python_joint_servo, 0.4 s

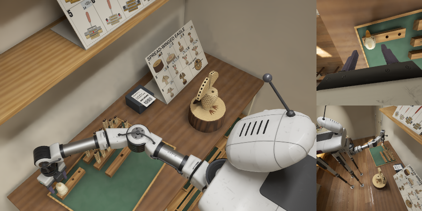R joints 0 96 -94 57 -82 89 -130, 826 315 966, -1 1 -100, 12 -99 -1, 66. Torso joints 669. Base. Camera 118 504 2209, 39 -49 -78, -79 -61 -1
arm.servo_j([0.008, 1.681, -1.647, 0.996, -1.426, 1.559, -2.274])
arm.gripper.move(0.066)
torso.move(0.669)
base.move(0.000, 0.000, 0.000)

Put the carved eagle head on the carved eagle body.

arm.servo_j([0.007, 1.672, -1.654, 0.993, -1.434, 1.550, -2.274])
